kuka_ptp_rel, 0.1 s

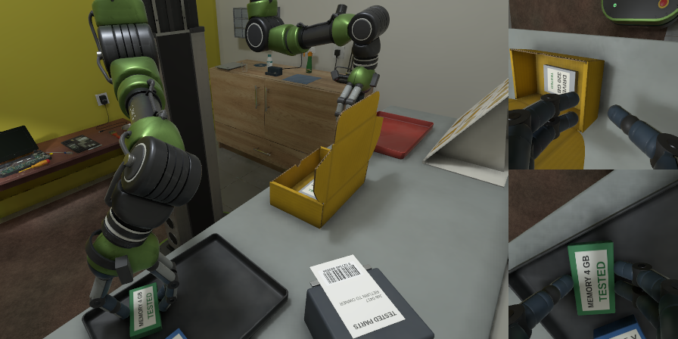R joints 24 13 67 -40 -83 -83, 464 -473 22, 0 0 -100, 44 90 0, 41, tips 0 -29 146, 12 29 147, -12 29 147. L joints -3 1 102 -10 -103 -88, 469 153 133, 2 -50 -87, -3 87 -50, 30, tips 0 24 145, 12 -23 146, -12 -23 146. Torso joints 772. Base. Camera 794 -556 435, -59 62 -52, 74 68 -3

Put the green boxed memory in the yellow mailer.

R: GRIP(24.5)
R: SET_thumb({thumb_x 0.0, thumb_y 10.0, thumb_z -3.0})
R: SET_index({index_x 0.0, index_y -8.6, index_z -1.5})
R: SET_middle({middle_x 0.0, middle_y -8.1, middle_z -1.5})
L: GRIP(29.5)
